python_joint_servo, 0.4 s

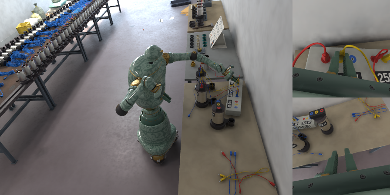R joints 106 83 -50 123 134 -109 59, 447 -349 386, 61 21 -76, 33 -94 0, 19. L joints 85 51 -88 64 65 -27 40, 752 423 89, 82 -1 -57, -1 -100 1, 12. Torso joints 245. Base. Camera 1117 -1447 1428, -49 62 -61, 85 51 -17
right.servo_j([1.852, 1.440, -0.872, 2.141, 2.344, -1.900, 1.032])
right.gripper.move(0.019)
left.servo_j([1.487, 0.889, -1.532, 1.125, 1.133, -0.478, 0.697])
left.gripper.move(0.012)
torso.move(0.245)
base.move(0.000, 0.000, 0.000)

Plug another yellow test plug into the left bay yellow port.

right.servo_j([1.853, 1.430, -0.874, 2.135, 2.340, -1.906, 1.038])
left.servo_j([1.480, 0.849, -1.552, 1.053, 1.209, -0.466, 0.619])
left.gripper.move(0.000)
